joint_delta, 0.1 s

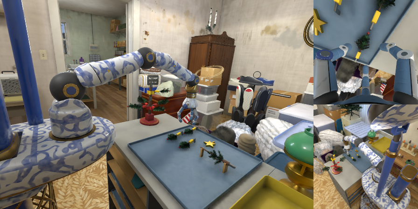R joints -2 65 -9 52 8 64 -90, 687 -25 91, 0 -1 -100, 9 100 -1, 76, tips 0 -46 146, 40 23 147, -40 23 146. Torso joints 578. Base. Camera 1 -619 456, 56 77 -29, 81 -58 5

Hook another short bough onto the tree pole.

R506508497500508493515501t500500501i500500500m500500500 B500500500
